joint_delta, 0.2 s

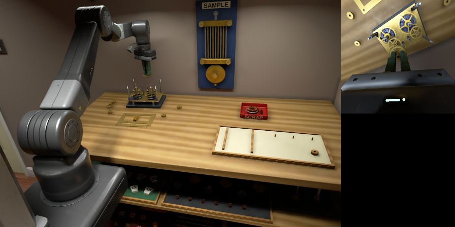R joints -7 67 30 0 84 28, 792 18 166, 0 0 -100, 36 93 0, 10. Torso joints 533. Base. Camera -381 -472 592, 84 27 -47, 27 -96 -8

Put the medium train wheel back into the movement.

R490528470501499509490 B500500500
